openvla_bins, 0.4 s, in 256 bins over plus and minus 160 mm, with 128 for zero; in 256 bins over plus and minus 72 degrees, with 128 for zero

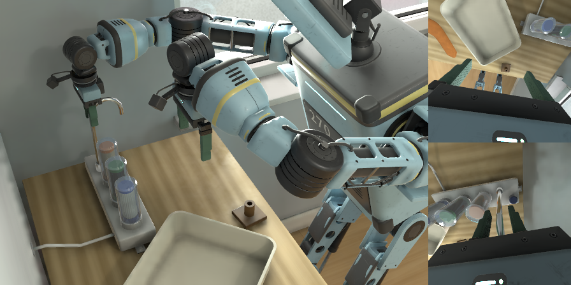R -344 -70 1608, 1 78 63, -46 -56 69, 36. L -42 -9 1233, 1 77 63, -42 -57 71, 110. Base. Camera 1201, -1 -77 -63

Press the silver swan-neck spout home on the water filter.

128 96 102 128 128 128 83 128 128 128 128 128 128 255 128 128 128
